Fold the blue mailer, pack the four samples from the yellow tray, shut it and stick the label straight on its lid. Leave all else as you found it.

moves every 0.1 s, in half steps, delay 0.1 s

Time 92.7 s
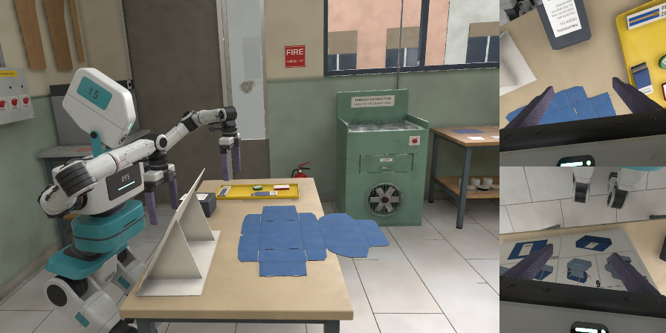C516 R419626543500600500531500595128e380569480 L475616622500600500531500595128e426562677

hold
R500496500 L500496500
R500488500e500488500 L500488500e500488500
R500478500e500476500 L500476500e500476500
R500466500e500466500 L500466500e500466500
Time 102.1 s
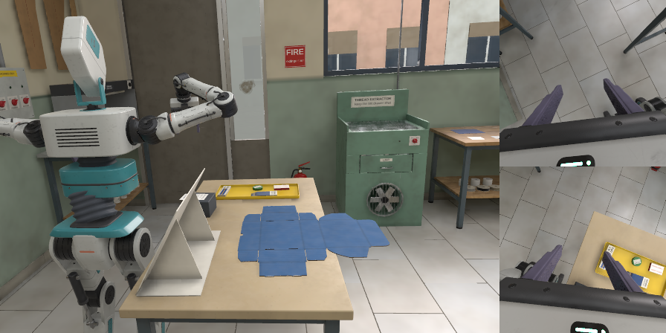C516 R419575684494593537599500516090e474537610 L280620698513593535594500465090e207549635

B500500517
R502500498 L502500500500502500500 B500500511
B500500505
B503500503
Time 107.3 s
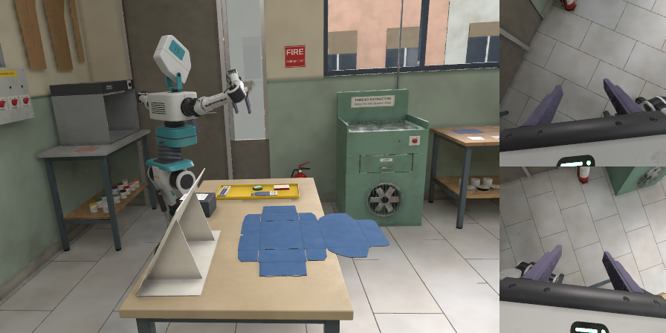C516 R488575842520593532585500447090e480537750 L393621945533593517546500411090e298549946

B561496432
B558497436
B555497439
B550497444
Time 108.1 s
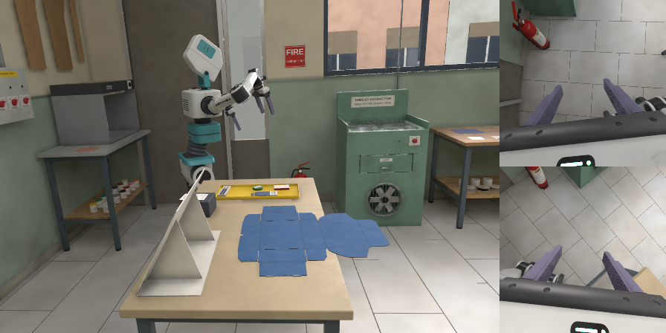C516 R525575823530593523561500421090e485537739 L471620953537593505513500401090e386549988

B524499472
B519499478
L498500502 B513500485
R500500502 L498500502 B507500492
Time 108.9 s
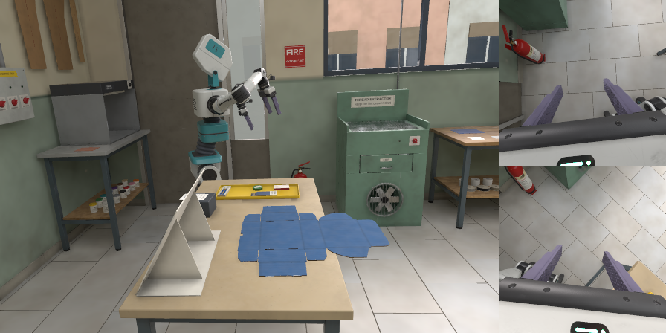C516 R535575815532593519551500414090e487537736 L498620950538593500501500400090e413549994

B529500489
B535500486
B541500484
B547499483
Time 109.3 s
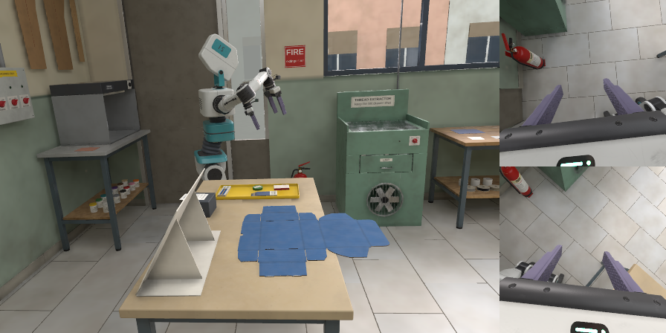C516 R544575814533593518549500413090e494537737 L509620950538593499498500400090e428549997

B552499481
B557499478
B561499476
B564498475
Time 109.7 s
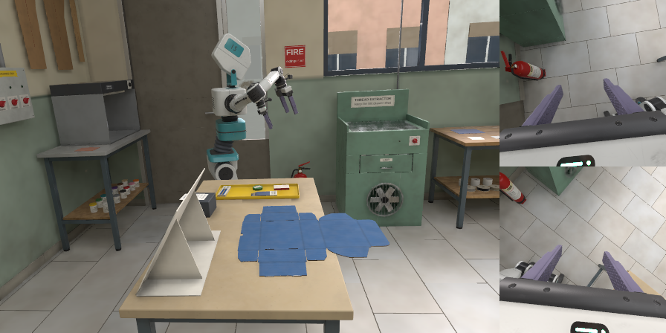C516 R564575812534593516543500410090e509537738 L539620950538593497492500400090e458549999

B567498475
B570498474
B571498473
B572498472
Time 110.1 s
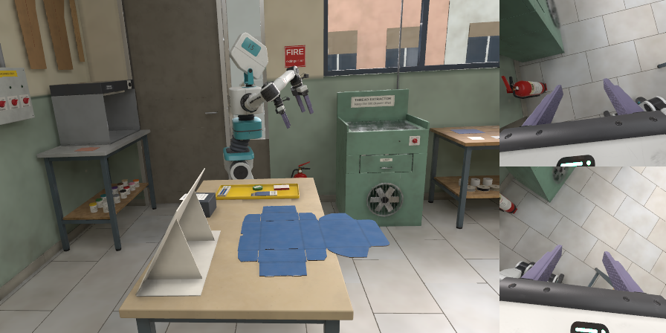C516 R589575808535593513536500407090e528537739 L574620947537593494484500401090e498549999

L500500498 B571499473
B570499473
B569498474
B567498475
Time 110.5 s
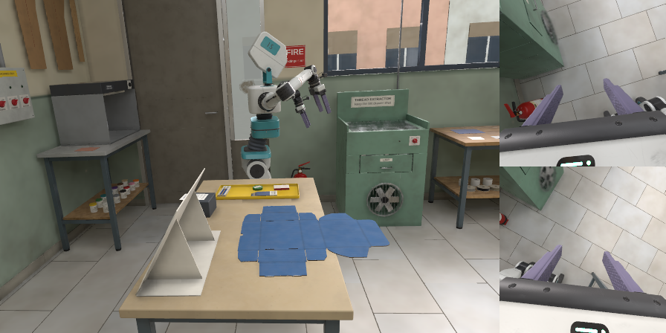C516 R615575802536593510528500404090e548537737 L612620941536593491476500403090e541549999

B564498476
B559499477
B555499479
B550499481
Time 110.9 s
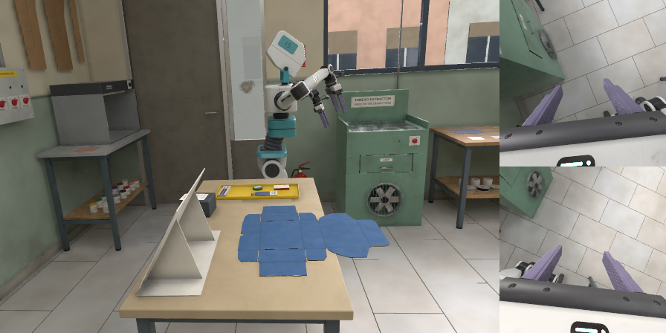C516 R638575794537593508521500402090e566537735 L645621933536593488469500405090e579549999

B545499483
B538500485
L498498502 B532500487
R498498502 B525500490
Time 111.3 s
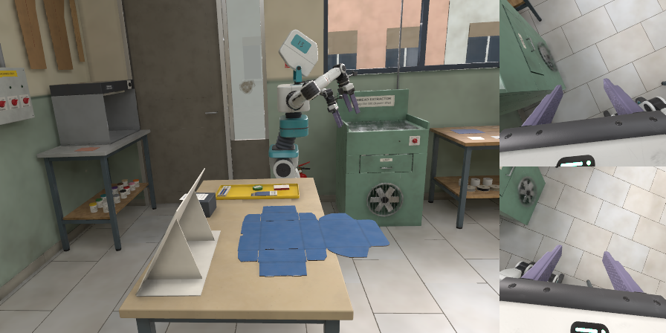C516 R654576787537593506516500401090e579537732 L669621926535593487464500407090e606549999

B518500493
B511500496
hold
hold
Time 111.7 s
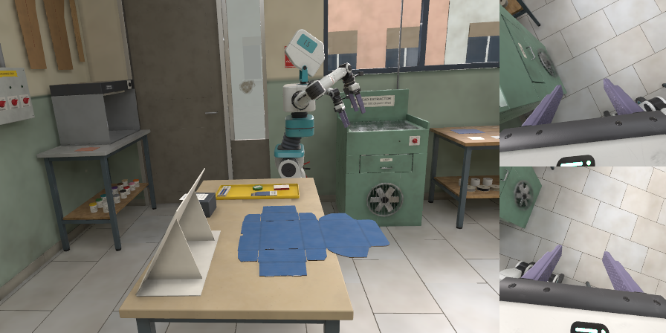C516 R660575784537593505513500401090e584537731 L678620923535593486462500408090e617549997

hold
B503500496
B511500487
B521500474
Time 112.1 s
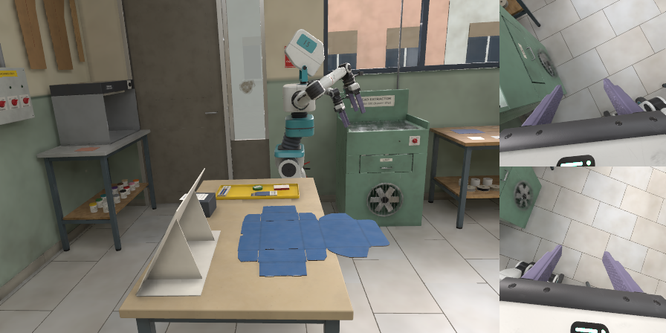C516 R660575784537593505513500401090e584537731 L678620923535593486462500408090e618549997

B530499462
R502502498 L504502497 B538498450
B545497441
R500502496 B551497434
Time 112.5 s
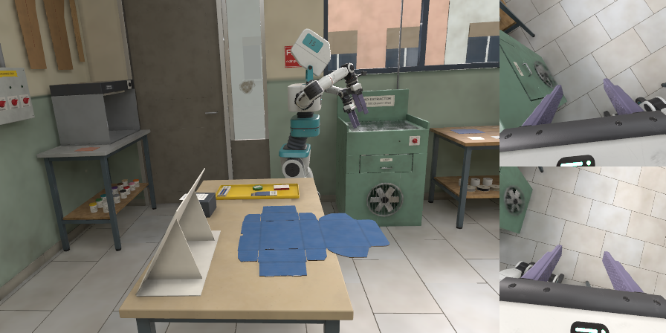C516 R662575772538593501502500400090e581537728 L696620908533593482452500412090e644549989

B555497428
B557496425
R498500500 B558496424
B557496426
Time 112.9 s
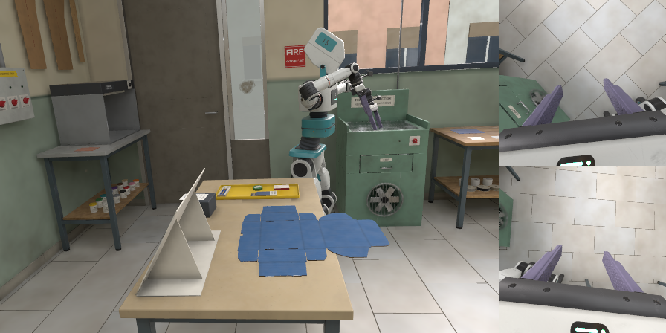C516 R663575749537593493481500402090e574537723 L725620875528593475434500425090e691549965

B553496430
B548497436
B542498444
B535498454
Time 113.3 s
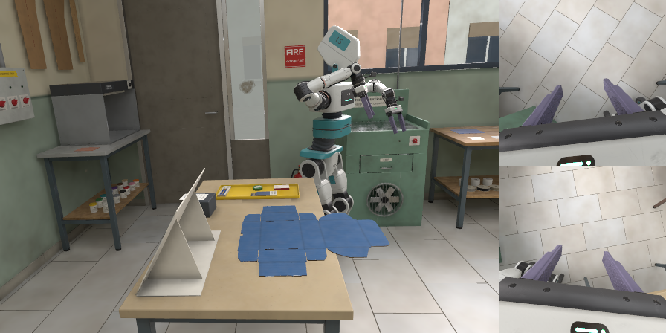C516 R660575729535593486462500407090e566537720 L744621840523593471421500439090e732549931

B526499466
R500500500 L498498502 B517500478
R500498502 L498498504 B507500490
R501498504 L500498504 B503500497
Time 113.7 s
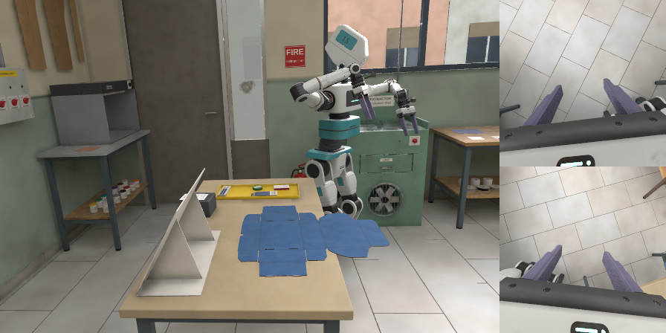C516 R655576715533593482450500413090e562537719 L754620814519593468413500450090e750549910

B506500498
B512500495
B518500491
B523500488
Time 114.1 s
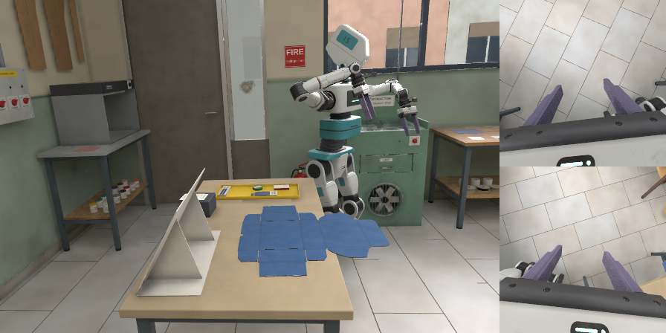C516 R655575713532593481449500414090e563537718 L755620811519593467413500451090e753549907

B527500486
B532499484
B537499481
B541499479
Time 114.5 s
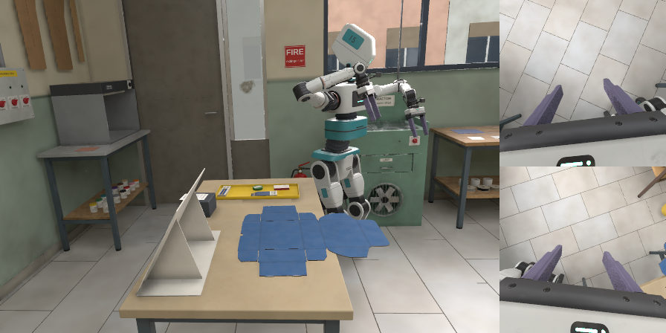C516 R658575704532593480446500416090e566537713 L762620798517593466411500454090e764549894

B545499477
B549499475
B553499473
B557499471
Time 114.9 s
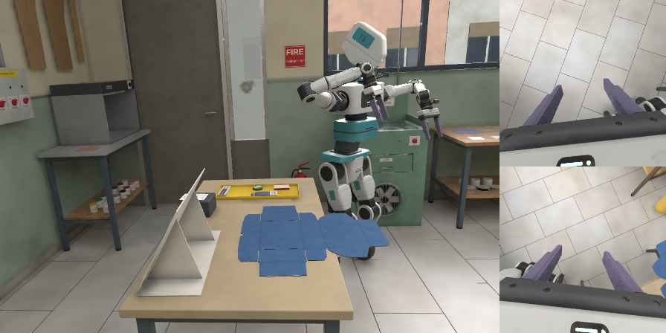C516 R662575689530593477440500420090e571537703 L772620775515593465408500461090e781549871

B560498469
R498500498 B563498468
B565498467
B567498465
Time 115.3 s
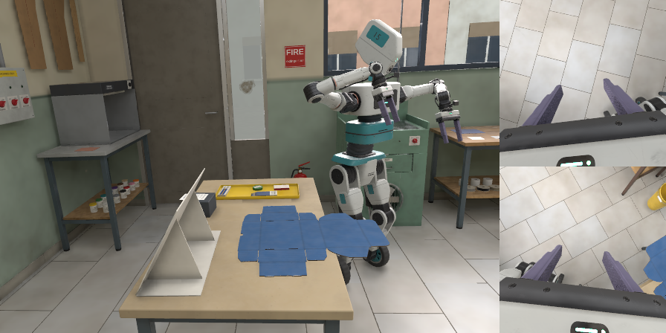C516 R666575667528593475433500426090e576537691 L784620743512593464405500469090e801549837

B569498464
B571498464
B573497463
B574497462
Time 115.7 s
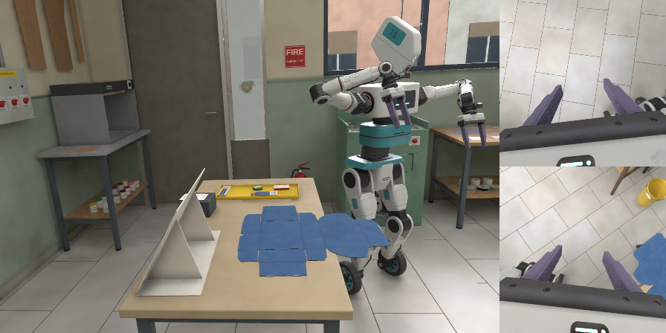C516 R668575642525593472425500433090e581537675 L793620705508593463402500480090e821549797

B574497462
B574498462
B574498462
B574497462
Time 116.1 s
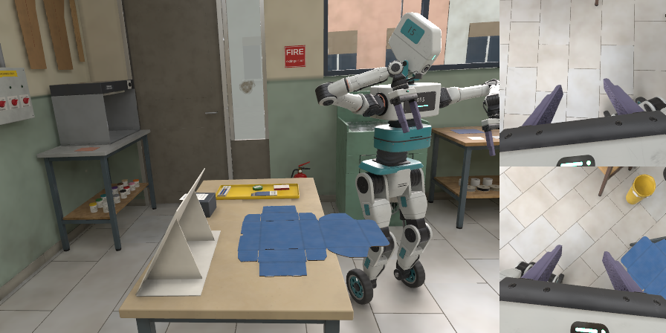C516 R667575615522593469418500443090e585537658 L799620663503593463400500491090e836549751

B573497463
B572498464
B570498464
L500500500 B568498465
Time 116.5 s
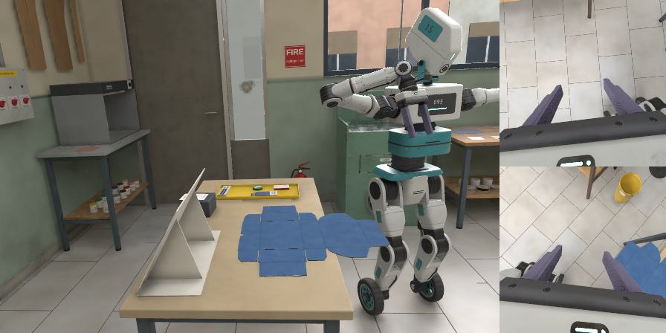C516 R663575589518593467412500452090e586537641 L799620621499593463400500503090e847549705

B566498466
B563498468
B560498469
B557498470
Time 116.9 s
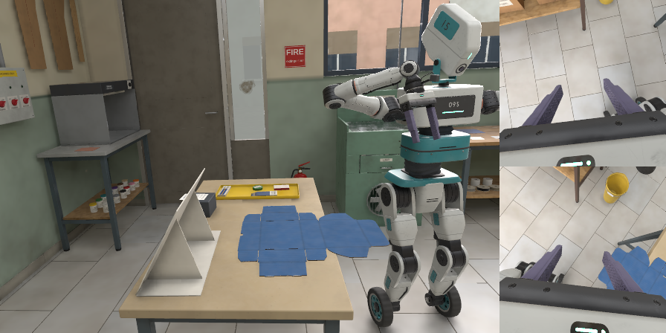C516 R657575565514593465408500462090e586537625 L796620584495593463401500513090e852549662

B554499472
B551499475
B547499477
B542499478
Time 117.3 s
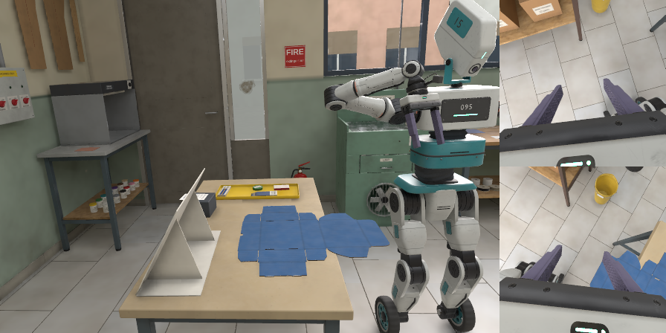C516 R650575547511593464405500470090e584537612 L790620553492593463402500522090e852549626

B537499480
R502500502 B533499483
R502500500 L502500502 B528500486
B523500488
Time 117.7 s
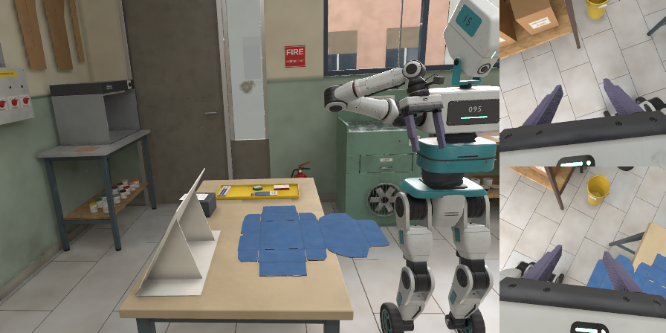C516 R644575534509593464403500476090e582537603 L784620532490593464404500528090e851549601

B519500491
B514500493
B508500496
B504500497
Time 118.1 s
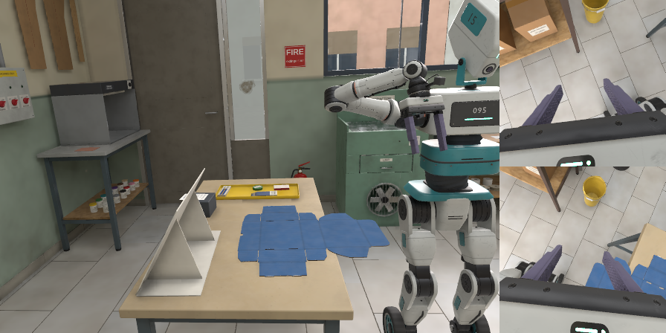C516 R641575527508593464402500478090e581537599 L781620521489593464405500530090e850549589

B506500492
B514500479
R498502498 B525499464
L497502496 B534498450
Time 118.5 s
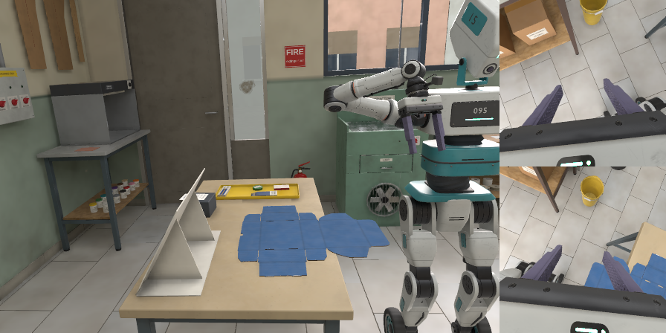C516 R638575527507593463402500481090e581537600 L778620517487593464406500533090e848549581

B541498440
R498500500 B546498433
L498500498 B549497429
R498500500 L498500498 B549497429
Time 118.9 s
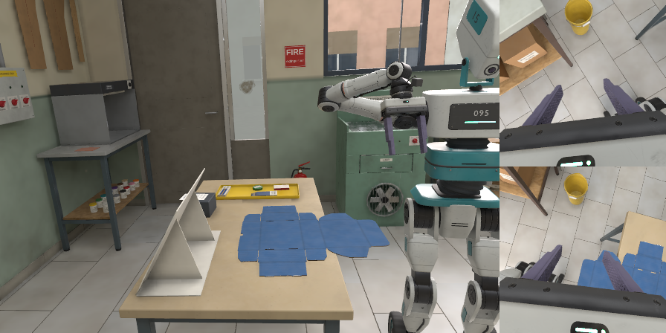C516 R620575525500593462400500499090e576537607 L756620490482593467413500549090e837549542

B546497432
R500500502 B542497439
B535498449
B526499461
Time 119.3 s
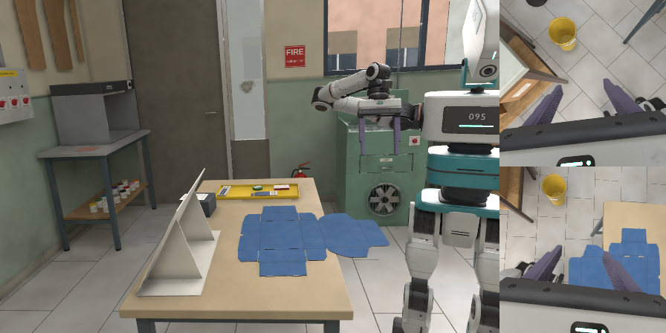C516 R598575526493593463402500519090e572537616 L724620465475593472425500566090e814549498

L504498502 B516500475
R504498502 B507500489
R504498499 L504498502 B502500491
R502500498 L502500500 B503500481
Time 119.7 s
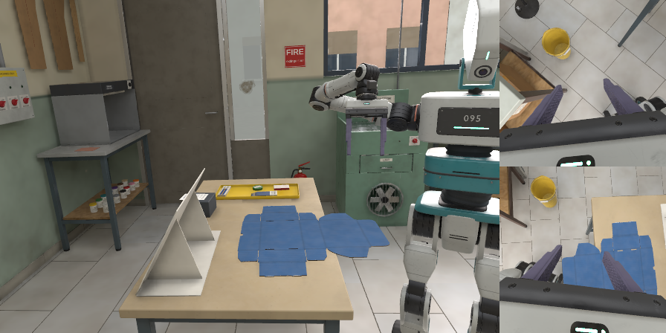C516 R590575528490593464404500527090e572537619 L710620456473593474431500572090e802549482

R498500502 B507500465
L496502500 B511499451
L496500500 B514499440
B515499433
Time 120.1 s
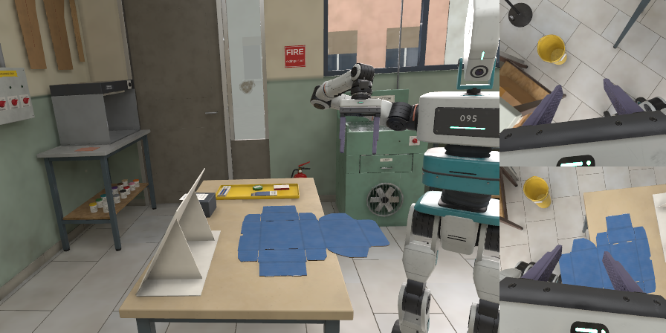C516 R584575537486593465407500537090e575537629 L697620454470593477438500578090e792549471

B516499429
R500500502 B516499428
B515499430
B513499435
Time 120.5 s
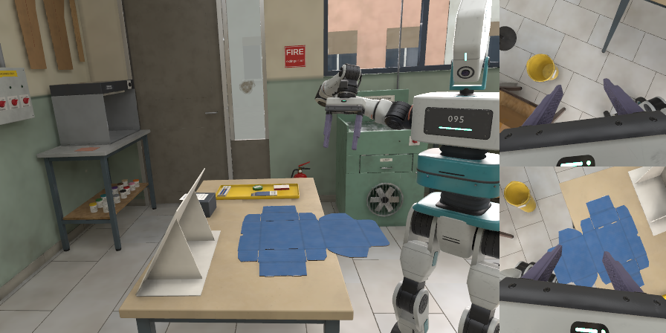C516 R574575558479593469417500555090e584537650 L667620452466593483456500590090e762549449

B512500444
B510500455
R500500498 B507500468
R500500498 B503500483
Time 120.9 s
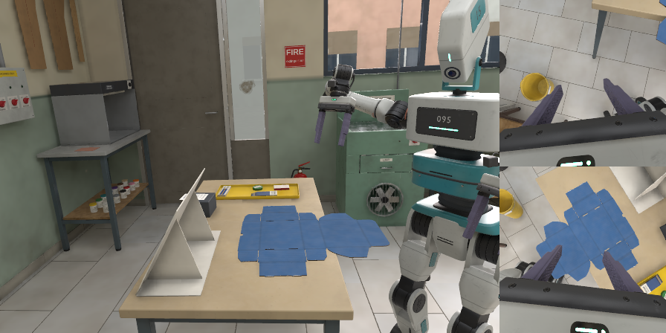C516 R569575576474593473427500569090e595537665 L642620456464593489472500596090e736549436

R500500498 L504500500
L504500499
hold
R500500500
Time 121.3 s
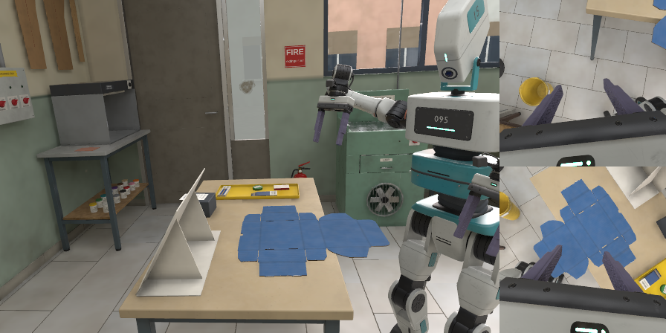C516 R569575579473593474430500571090e597537667 L639620457464593490475500597090e732549435

hold
hold
R507524479502498498500 L504510502493522495500
R514550455505498495500 L509520505487546490500
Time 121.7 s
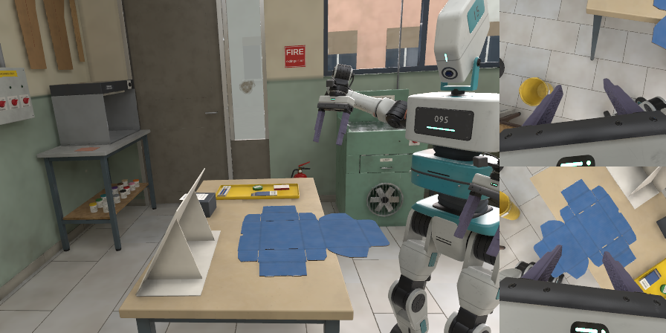C516 R569576578473593474430500571090e597537667 L639620457464593490477501597090e732549435

R518574432507496491500 L513528506482564486500
R522586418509494489500 L515534506478578483500
R525592414509494489500e449472407 L517536508478586483500
R525594414507494489500e454478400 L517536508480588483500e486512498
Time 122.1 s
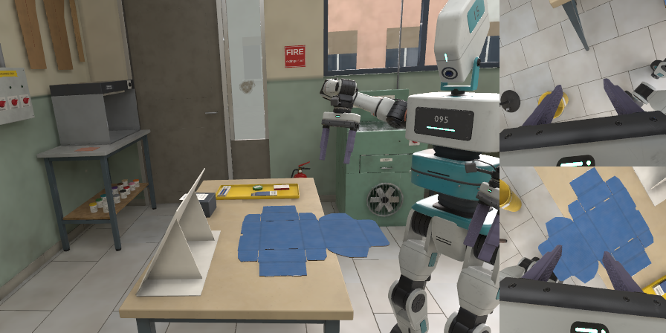C516 R574592563481596479427500568090e589532655 L642627458470595494529515595090e730550434

R527594415507494491500e455496392 L517536510482588484500
R527594415507494489500e458512386 L519536510482588484500
R525592414507494489500e464524383 L517536508486590486500
R523592414507494489500e474532382 L517536508488590486500e485510494
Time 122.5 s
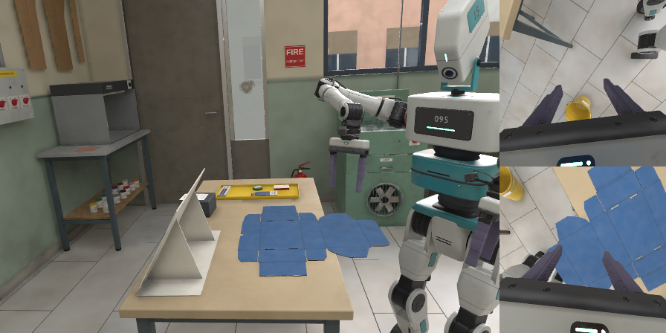C516 R579613544490598486424502565090e579530630 L646635461479598497582519554090e727551433

R523592412507494489500e482540383 L517536508489590489500
R525592412505494491500 L517534508491590489500
R525592414505494491500 L517534510493590489500
R522590416505496489500 L517534510495588491500
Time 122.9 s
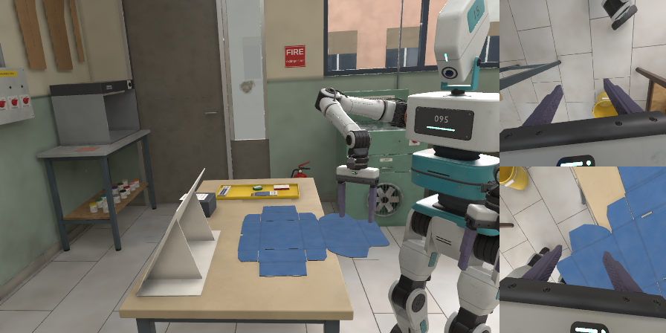C516 R585633526499600492422504562090e575539604 L649642462488599501599512489090e723552432

R519576426505496491500 L515528508497576494500
R515558443503496494500 L511522505499558494500e490512497
R508530469500498498500 L506512503500532496500e498514498
hold
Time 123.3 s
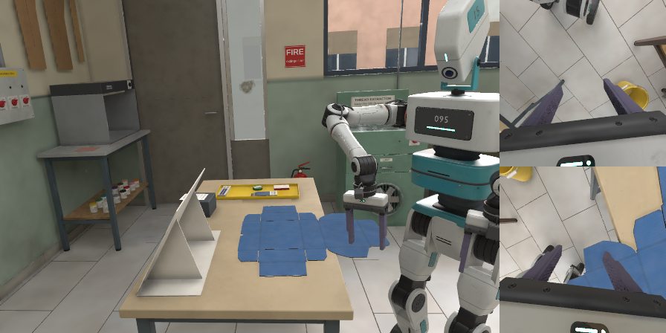C516 R589648512506600496420507560090e578552585 L652648464495600504581507442090e720554432

hold
R498500500 L500500500498500500500
hold
L500500500
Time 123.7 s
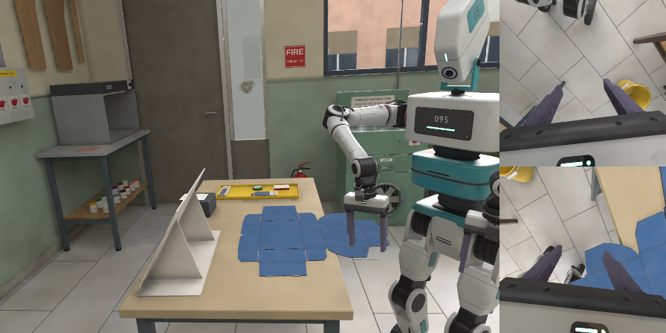C516 R589649511505600496420507560090e578553584 L652648464495600504580507440090e720555432

B501500501
B509500510
B524501525
B540501540
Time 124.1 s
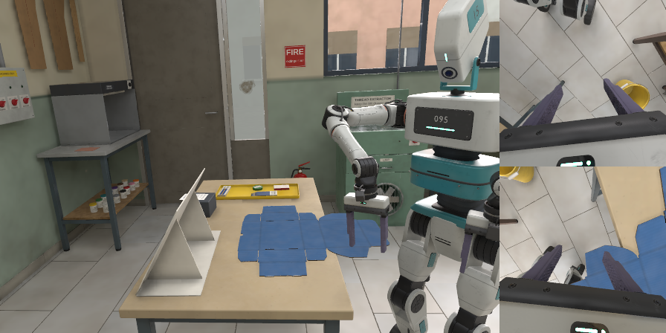C516 R588648508505600496419507558090e577553582 L652648462494600504581507442090e720555431

L499504496502500500500 B549502549
B551502552
R502498498 B545502546
B533501534
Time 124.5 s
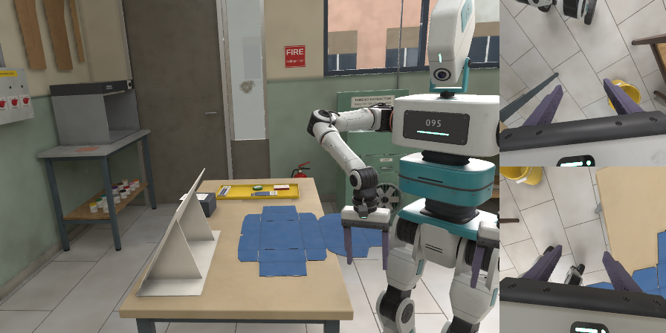C516 R580649482506600497411507546090e560553555 L651649446494600503589507454090e723555426

R502500502 B517501517
R501498506 L500498502 B504500502
B498500490
L500498502 B499500481
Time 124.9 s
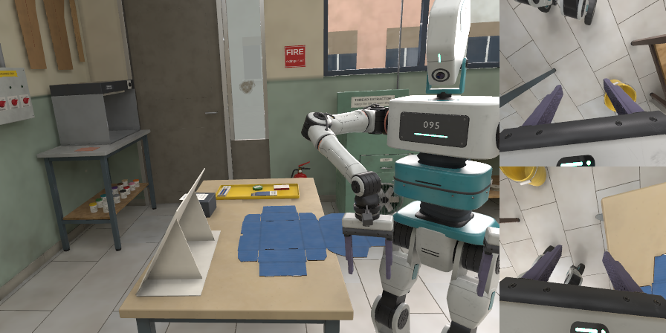C516 R578648474506600497410507542090e553553542 L650649440494600503590507458090e723555423

B502500473
B503500466
R498500502 L498500500 B504500459
B504500451
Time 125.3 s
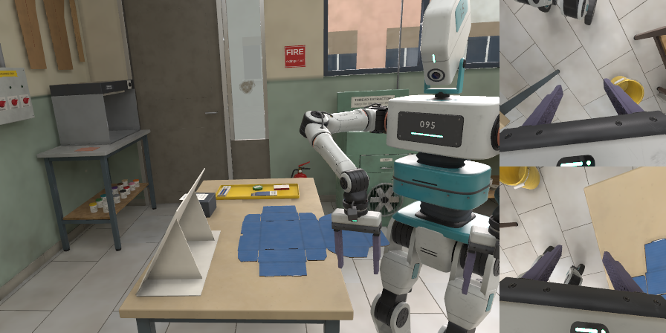C516 R571649482506600497414507550090e553553551 L640648442494600504586507450090e713555419

L498500500 B505500444
B505500439
B505499434
L500500502 B505499429
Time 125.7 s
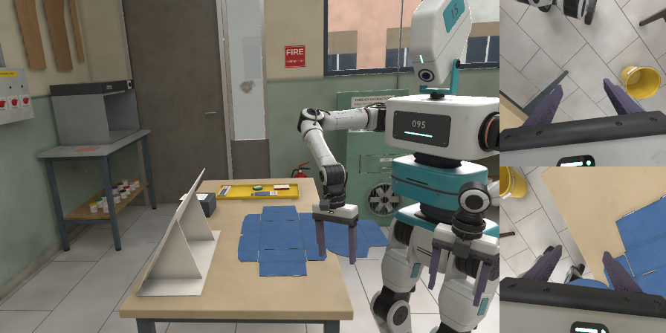C516 R561648496505600496422507562090e553553568 L623648446495600505578507438090e689555412

R500500502 B506500425
B506500422
B506500419
B506499418
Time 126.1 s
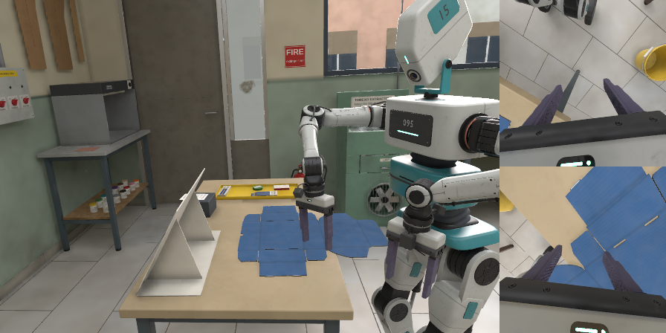C516 R548648523504600494441507580090e558553592 L595649459496600506560507420090e656555409

B507499418
B507499418
B506500419
R500500500 B505500422
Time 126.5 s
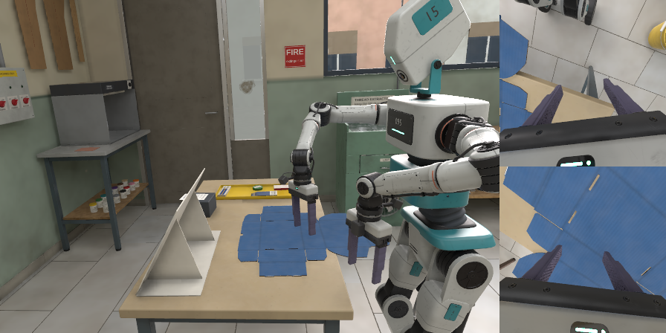C516 R543649552502600494462507592090e569553617 L573649479498600507538507408090e618555415

B505500425
B506500429
B506500434
B505499439
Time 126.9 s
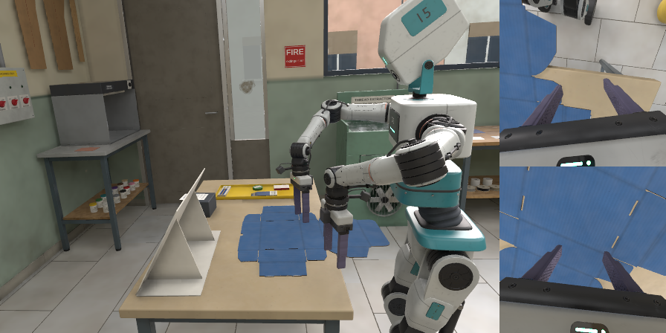C516 R545648578501600493484507598090e585553636 L557648500499600507516507402090e587555428

B504499444
B503500451
B503500459
R498500498 L500500498 B503500466
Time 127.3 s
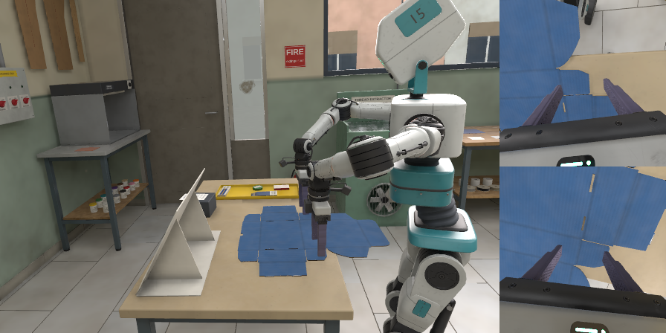C516 R550649597500600493500507600090e600553647 L549648517500600507500507400090e566555442

L500500498 B502500474
B501500482
R500500496 L500500498 B501500491
L500500498
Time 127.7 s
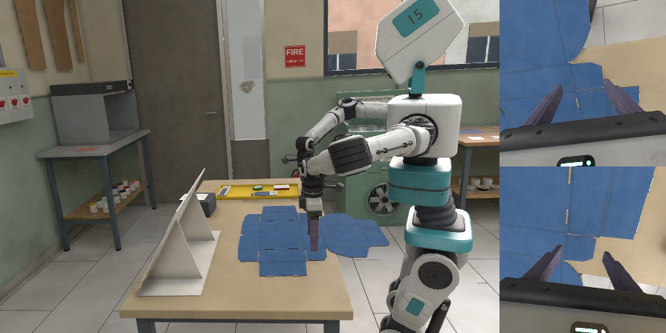C516 R552648604499600493507507599090e607553652 L547648525501600507493507400090e556555450

hold
hold
hold
hold
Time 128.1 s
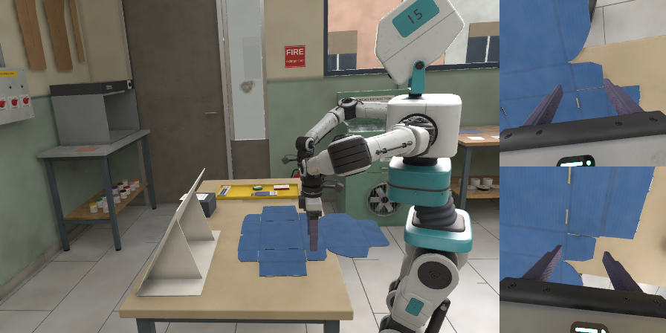C516 R552649604499600493507507600090e607553652 L547648525501600507493507401090e556555450

R499514496 L503512494
R497528490500498500500 L503524488500498500500
R497536488500496500500 L504532486500496500500
R495536489 L504534486
